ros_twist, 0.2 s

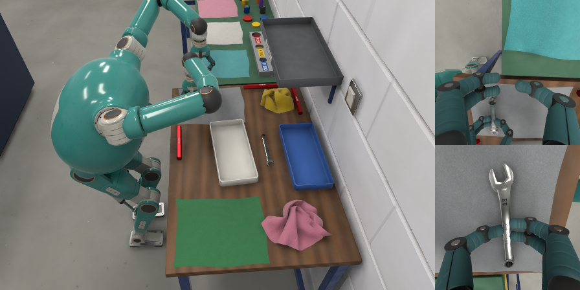R 349 107 10, 0 0 -100, -100 3 0, 8, tips 0 -14 130, 12 11 131, -12 10 130. L 391 281 68, 0 1 -100, 100 -2 0, 22, tips 0 20 130, 12 -19 131, -12 -19 131. Base. Camera 374 -1099 1045, 4 67 -74, 100 -8 -1

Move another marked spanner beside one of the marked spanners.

right_twist: {linear: {x: 0.000, y: 0.000, z: 0.000}, angular: {x: 0.00, y: 0.00, z: 0.00}}
right_gripper: {position: 0.000}
right_thumb: {thumb_x: 0.000, thumb_y: 0.000, thumb_z: 0.000}
right_index: {index_x: 0.000, index_y: 0.000, index_z: 0.000}
right_middle: {middle_x: 0.000, middle_y: 0.000, middle_z: 0.000}
left_twist: {linear: {x: 0.000, y: 0.000, z: 0.000}, angular: {x: 0.00, y: 0.00, z: 0.00}}
left_gripper: {position: 0.022}
left_thumb: {thumb_x: 0.000, thumb_y: 0.000, thumb_z: 0.000}
left_index: {index_x: 0.000, index_y: 0.000, index_z: 0.000}
left_middle: {middle_x: 0.000, middle_y: 0.000, middle_z: 0.000}
cmd_vel: {linear: {x: 0.000, y: 0.000}, angular: {z: 0.00}}
